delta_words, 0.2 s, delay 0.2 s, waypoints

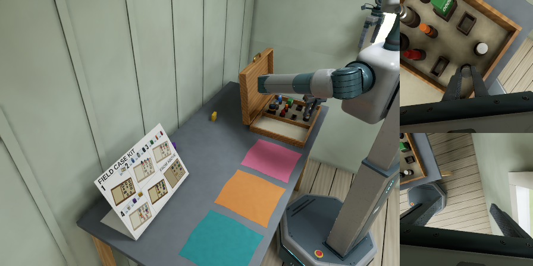R 1029 644 1761, 0 100 0, 81 0 59, 128. L 663 994 1493, -5 98 21, 98 0 19, 24. Base. Camera 1045, 0 61 80, 100 0 0

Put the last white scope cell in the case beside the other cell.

R right 0 tipaway 0 L right 0 tipright 1 open 13 B500500500
